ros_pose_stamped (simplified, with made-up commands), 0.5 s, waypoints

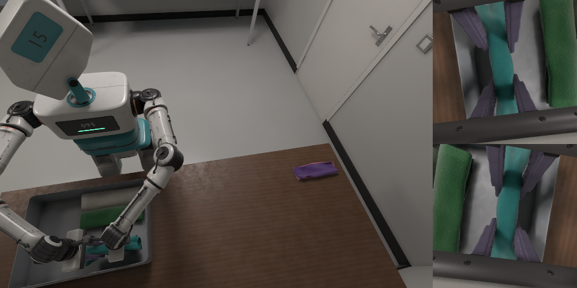R 561 -45 881, -1 24 -97, 100 -1 -1, 33. L 561 27 881, -1 -24 -97, -100 0 1, 31. Base. Camera 715 345 1888, -49 16 -86, 20 98 6
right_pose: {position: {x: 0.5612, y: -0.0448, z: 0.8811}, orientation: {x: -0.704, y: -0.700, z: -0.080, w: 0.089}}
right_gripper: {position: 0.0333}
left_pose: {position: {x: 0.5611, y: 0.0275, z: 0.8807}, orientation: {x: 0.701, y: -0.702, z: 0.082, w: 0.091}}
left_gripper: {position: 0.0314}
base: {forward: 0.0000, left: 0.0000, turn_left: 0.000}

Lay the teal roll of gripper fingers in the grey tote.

right_pose: {position: {x: 0.5258, y: -0.0445, z: 0.8521}, orientation: {x: -0.710, y: -0.693, z: -0.088, w: 0.084}}
right_gripper: {position: 0.0238}
left_pose: {position: {x: 0.5264, y: 0.0277, z: 0.8516}, orientation: {x: 0.696, y: -0.707, z: 0.085, w: 0.087}}
left_gripper: {position: 0.0221}
base: {forward: 0.0001, left: 0.0000, turn_left: -0.001}
